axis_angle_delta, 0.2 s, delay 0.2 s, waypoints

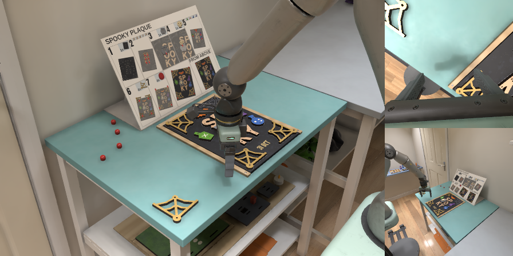R 470 38 862, 0 0 -100, 71 -71 0, 98. Base. Camera -39 721 1537, 56 -61 -56, -74 -67 -1

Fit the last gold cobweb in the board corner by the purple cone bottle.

position: 0.9 10.2 -0.1; rotation: 0.28 -0.12 -0.95 1.6
base: 0.0 0.0 0.0
